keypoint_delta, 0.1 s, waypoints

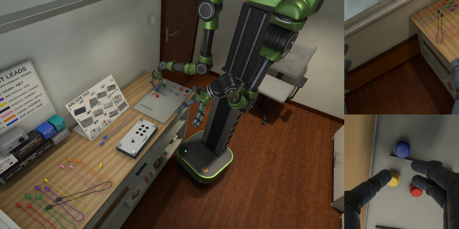R -62 1116 1424, 0 100 -1, 98 -1 -19, 25, tips 0 -22 145, 12 21 146, -12 20 146. L 109 662 633, -61 53 -59, -49 34 81, 126, tips 0 75 145, 12 -75 147, -12 -74 146. Base. Camera 1184, 5 72 70, 100 -7 0

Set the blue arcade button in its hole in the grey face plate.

R505501516502501504501500500t500500500i500500500m500501500 L501500498499500503498501502t500499500i500500500m500500500 B500500500
